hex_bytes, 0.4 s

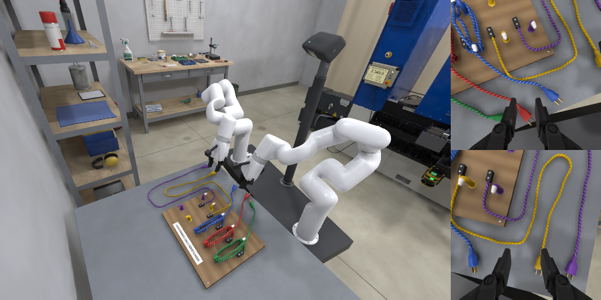R -4 750 935, -25 92 -30, -76 1 65, 46. L 145 744 807, -41 91 -10, -24 0 97, 28. Camera 858, 4 56 82, 100 -8 0

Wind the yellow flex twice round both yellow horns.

6C49127A17AF7A18AD7B49138F18B557990DCAFAE0
